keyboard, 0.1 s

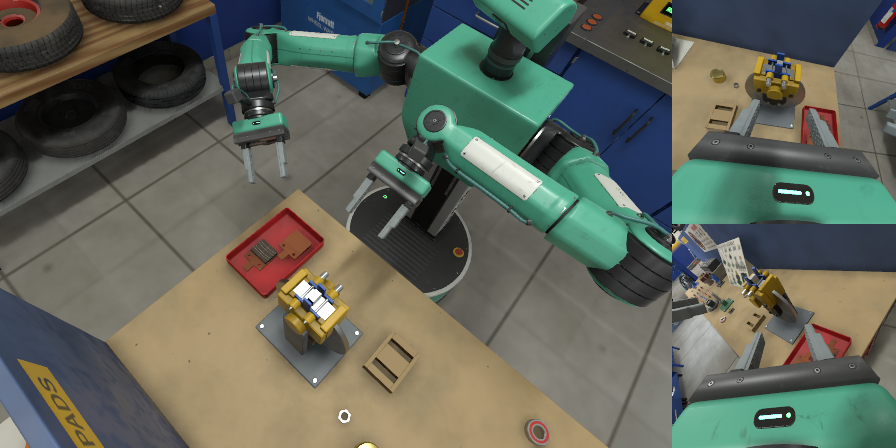R -86 637 488, 19 44 -88, -95 30 -5, 60. L 117 593 362, -55 57 -61, -74 -1 67, 70. Base. Camera 909, 8 86 51, 100 -9 0

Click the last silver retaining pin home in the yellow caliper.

esc
